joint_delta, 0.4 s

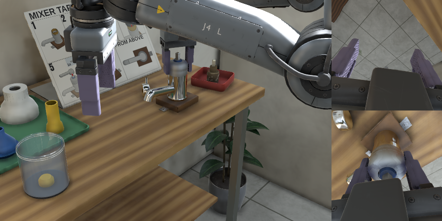R joints -6 -4 28 91 1 -83 36, 341 -411 966, 0 0 -100, -91 -42 0, 59. L joints 4 -2 -18 105 -3 -110 20, 427 114 1135, 0 0 -100, 0 -100 0, 94. Torso joints 744. Base. Camera 238 740 1453, 11 -87 -48, -99 -12 0

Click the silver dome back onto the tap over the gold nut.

R500500499502501497501516 L500500500499500501500500 B500500500
